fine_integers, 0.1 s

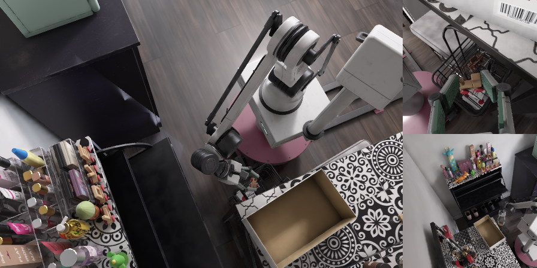R 329 309 755, -61 46 -64, 60 80 0, 38. Camera 606 435 2118, -12 -27 -96, -92 40 0
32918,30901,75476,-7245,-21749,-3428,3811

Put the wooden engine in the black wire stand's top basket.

30932,32430,72993,-7138,-21969,-3224,3623
